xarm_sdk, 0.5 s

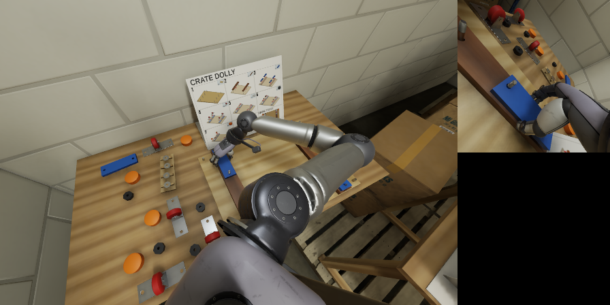R 289 -297 44, 0 0 -100, 50 87 0, 42, tips 12 12 105, 20 67 105, 5 67 105, -9 36 47. Base. Head -54 57. Camera 89 -59 594, 32 -44 -84, -81 -58 0
arm.set_servo_cartesian([288.7, -297.2, 44.2, 180.0, 0.3, 150.2])
arm.set_gripper_position(447)
arm.move_thumb(12.4, 11.8, 104.6)
arm.move_index(19.8, 66.9, 105.1)
arm.move_middle(5.1, 66.7, 104.5)
arm.move_ring(-8.7, 36.1, 47.2)
base.move(0.0, 0.0, 0.0)
head.move(-54.3, 57.3)

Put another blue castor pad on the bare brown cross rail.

arm.set_servo_cartesian([288.9, -297.5, 43.8, 180.2, 0.1, 150.3])
arm.set_gripper_position(513)
arm.move_thumb(12.4, 8.0, 104.7)
arm.move_index(20.7, 71.0, 105.2)
arm.move_middle(4.9, 70.7, 104.8)
arm.move_ring(-8.6, 36.2, 47.2)
head.move(-54.2, 57.2)
